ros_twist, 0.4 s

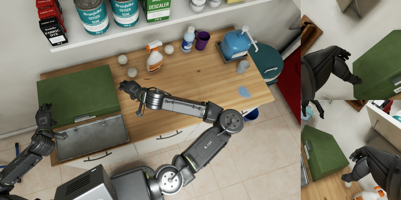R 482 -162 1190, 29 19 -94, 78 53 35, 53, tips 13 7 105, 18 72 105, 3 72 105, -10 73 102, -23 72 93. L 500 197 1152, 46 0 -89, -89 1 -46, 74, tips 12 2 105, 17 -88 105, 3 -81 105, -10 -81 102, -23 -82 89. Base. Camera 86 -142 2077, 35 -12 -93, -30 -95 1

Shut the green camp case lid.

right_twist: {linear: {x: 0.000, y: 0.000, z: 0.000}, angular: {x: 0.00, y: 0.00, z: 0.00}}
right_gripper: {position: 0.053}
right_thumb: {thumb_x: 0.000, thumb_y: 0.000, thumb_z: 0.000}
right_index: {index_x: 0.000, index_y: 0.000, index_z: 0.000}
right_middle: {middle_x: 0.000, middle_y: 0.000, middle_z: 0.000}
right_ring: {ring_x: 0.000, ring_y: 0.000, ring_z: 0.000}
right_little: {little_x: 0.000, little_y: 0.000, little_z: 0.000}
left_twist: {linear: {x: 0.008, y: 0.018, z: 0.030}, angular: {x: 0.00, y: 0.18, z: 0.00}}
left_gripper: {position: 0.070}
left_thumb: {thumb_x: 0.000, thumb_y: 0.000, thumb_z: 0.000}
left_index: {index_x: 0.001, index_y: 0.013, index_z: 0.002}
left_middle: {middle_x: 0.000, middle_y: 0.000, middle_z: 0.000}
left_ring: {ring_x: 0.000, ring_y: 0.000, ring_z: 0.000}
left_little: {little_x: 0.000, little_y: 0.000, little_z: 0.000}
cmd_vel: {linear: {x: 0.000, y: 0.000}, angular: {z: 0.000}}
